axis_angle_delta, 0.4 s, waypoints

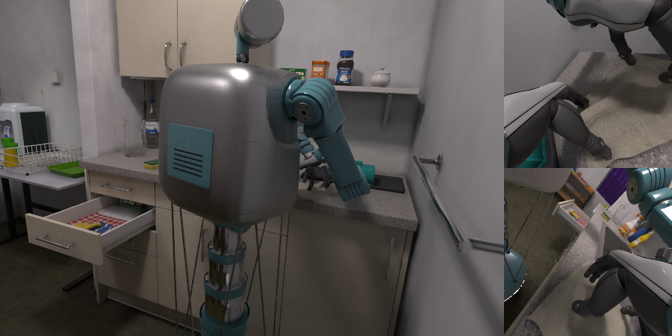R 402 -31 334, 1 3 -100, -16 99 3, 50, tips 15 15 124, 21 80 125, 4 79 125. L 539 -21 319, 0 0 -100, -7 100 0, 91, tips 15 6 125, 21 -100 126, 4 -100 126. Base. Camera -669 -625 706, 76 61 -25, 64 -77 5

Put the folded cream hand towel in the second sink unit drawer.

right position: 0.0 0.0 0.0; rotation: 0.42 -0.88 -0.23 0.1; thumb: 0.0 0.0 0.0; index: 0.0 0.0 0.0; middle: 0.0 0.0 0.0
left position: -0.8 -0.6 0.1; rotation: -0.01 0.01 -1.00 3.4; gripper: 9.2; thumb: 0.0 0.1 0.0; index: 0.0 0.0 0.0; middle: 0.0 -0.1 0.0
base: 0.0 0.0 0.0
